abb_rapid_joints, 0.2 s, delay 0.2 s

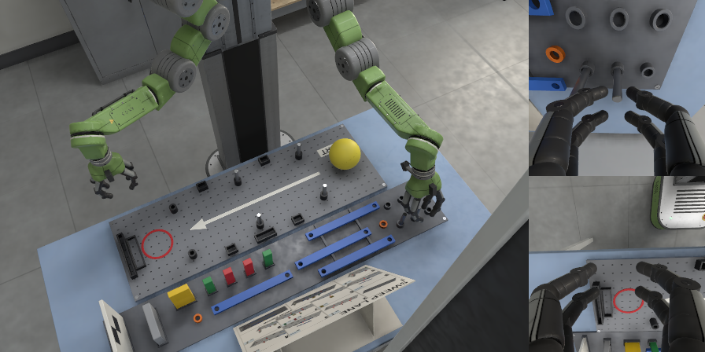R joints 62 -28 79 53 132 131 -20, 259 -533 140, 0 0 -100, 0 100 0, 49, tips 18 -32 147, 18 32 147, -18 32 147, -18 -32 147. L joints 4 26 21 42 158 83 62, 695 237 67, 34 0 -94, -1 100 0, 22, tips 18 19 147, 18 -19 147, -18 -19 147, -18 19 146. Torso joints 805. Base. Camera 1099 -386 1325, -49 18 -85, 42 91 -5
T_ROB_R: MoveAbsJ [62.2,-28.2,79.0,53.3,132.4,131.0,-19.8], vmax, fine, tool0;
T_ROB_R: g_MoveTo 48.9;
T_ROB_R: Set_thumb [18.4,-32.5,146.5];
T_ROB_R: Set_index [18.4,32.4,146.6];
T_ROB_R: Set_middle [-18.4,32.4,146.6];
T_ROB_R: Set_ring [-18.4,-32.4,146.7];
T_ROB_L: MoveAbsJ [4.2,26.3,21.1,42.5,157.7,82.6,62.1], vmax, fine, tool0;
T_ROB_L: g_MoveTo 22.0;
T_ROB_L: Set_thumb [18.4,18.9,146.5];
T_ROB_L: Set_index [18.4,-19.1,146.8];
T_ROB_L: Set_middle [-18.4,-19.0,146.6];
T_ROB_L: Set_ring [-18.4,18.7,146.5];
Set_torso [805.2];
Set_base [0.0,0.0,0.0];

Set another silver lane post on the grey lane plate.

T_ROB_R: g_MoveTo 49.5;
T_ROB_R: Set_thumb [18.4,-32.7,146.5];
T_ROB_R: Set_index [18.4,33.1,146.8];
T_ROB_R: Set_middle [-18.4,33.1,146.8];
T_ROB_R: Set_ring [-18.4,-33.1,146.8];
T_ROB_L: g_MoveTo 0.0;
T_ROB_L: Set_thumb [18.4,10.5,146.5];
T_ROB_L: Set_index [18.4,-9.8,146.9];
T_ROB_L: Set_middle [-18.4,-11.0,146.7];
T_ROB_L: Set_ring [-18.4,11.1,146.5];
Set_base [0.1,-0.1,0.0];
